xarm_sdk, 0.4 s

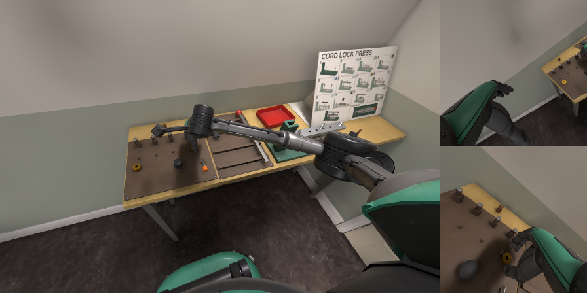R 526 -70 36, 1 0 -100, 100 -3 1, 36, tips 15 21 124, 24 73 125, 6 72 125, -10 40 66, -21 39 60. L 351 349 370, 0 0 -100, -100 0 0, 96, tips 15 12 123, 21 -106 124, 4 -106 125, -13 -107 122, -28 -104 102. Base. Head -18 42. Camera 144 -26 479, 60 -23 -77, -31 -95 5
right.set_servo_cartesian([525.6, -69.5, 36.3, 179.6, -0.2, 88.1])
right.set_gripper_position(320)
right.move_thumb(15.3, 21.3, 124.2)
right.move_index(23.5, 72.6, 125.5)
right.move_middle(6.2, 72.3, 125.4)
right.move_ring(-9.7, 40.3, 65.7)
right.move_little(-21.4, 38.7, 59.6)
left.set_servo_cartesian([351.3, 349.2, 370.1, 180.0, -0.2, -90.0])
left.set_gripper_position(850)
left.move_thumb(15.1, 12.0, 123.1)
left.move_index(21.1, -105.7, 124.2)
left.move_middle(4.0, -106.2, 125.3)
left.move_ring(-12.5, -106.9, 121.5)
left.move_little(-28.1, -104.4, 102.2)
base.move(0.0, 0.0, 0.0)
head.move(-18.0, 42.1)

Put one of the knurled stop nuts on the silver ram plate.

right.set_servo_cartesian([525.1, -69.2, 21.2, 179.6, -0.2, 88.1])
right.set_gripper_position(321)
right.move_thumb(14.9, 20.8, 124.5)
right.move_middle(6.2, 72.4, 125.4)
right.move_ring(-9.7, 40.3, 65.8)
right.move_little(-21.3, 38.6, 59.6)
left.set_servo_cartesian([351.3, 349.1, 370.2, 180.0, -0.2, -90.0])
base.move(0.2, 0.0, 0.0)
